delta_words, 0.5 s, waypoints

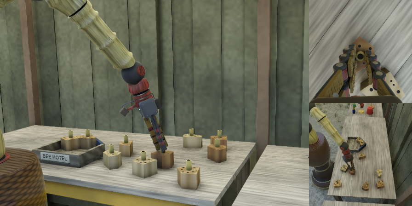R 15 332 1232, 32 94 8, 24 0 -97, 16. Camera 416, 0 15 99, 100 3 0

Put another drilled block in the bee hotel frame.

R left 58 up 63 away 32 ccw 1 close 16
